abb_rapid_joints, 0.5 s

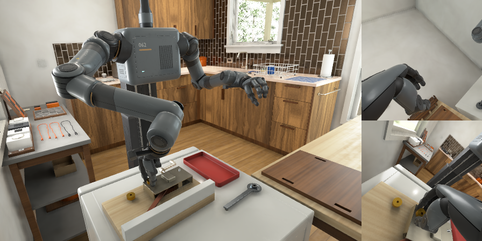R joints 53 51 -64 83 98 -102 -135, 496 -260 78, 2 1 -100, -100 9 -2, 17, tips 17 29 123, 25 62 124, 6 63 124, -14 43 56. L joints -25 34 1 137 50 -19 -15, 508 249 253, 70 -30 -65, -60 25 -76, 36, tips 17 -21 124, 26 -73 125, 6 -73 124, -13 -40 67. Torso joints 781. Camera 1047 -506 482, -78 53 -33, 57 82 -4
T_ROB_R: MoveAbsJ [52.5,51.5,-64.4,82.5,98.5,-102.4,-135.3], vmax, fine, tool0;
T_ROB_R: g_MoveTo 17.4;
T_ROB_R: Set_thumb [16.6,28.9,123.3];
T_ROB_R: Set_index [24.9,62.2,124.3];
T_ROB_R: Set_middle [5.6,63.4,124.2];
T_ROB_R: Set_ring [-13.5,42.5,56.2];
T_ROB_L: MoveAbsJ [-25.2,34.4,0.7,136.6,50.3,-19.2,-15.4], vmax, fine, tool0;
T_ROB_L: g_MoveTo 35.8;
T_ROB_L: Set_thumb [16.6,-20.7,123.8];
T_ROB_L: Set_index [25.9,-72.8,124.9];
T_ROB_L: Set_middle [5.6,-73.1,124.3];
T_ROB_L: Set_ring [-13.1,-40.3,66.6];
Set_torso [781.1];

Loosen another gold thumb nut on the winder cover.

T_ROB_R: MoveAbsJ [49.8,53.6,-60.3,82.8,102.4,-98.2,-124.4], vmax, fine, tool0;
T_ROB_R: g_MoveTo 25.6;
T_ROB_R: Set_thumb [16.3,24.0,123.6];
T_ROB_R: Set_index [25.1,67.4,124.5];
T_ROB_R: Set_middle [5.6,68.0,124.7];
T_ROB_R: Set_ring [-13.4,42.6,56.1];
T_ROB_L: MoveAbsJ [-25.2,34.1,0.6,136.8,50.0,-19.4,-15.3], vmax, fine, tool0;
T_ROB_L: Set_thumb [16.8,-21.3,123.8];
T_ROB_L: Set_index [25.9,-72.6,124.9];
T_ROB_L: Set_middle [5.6,-73.7,124.3];
T_ROB_L: Set_ring [-13.2,-40.2,66.7];
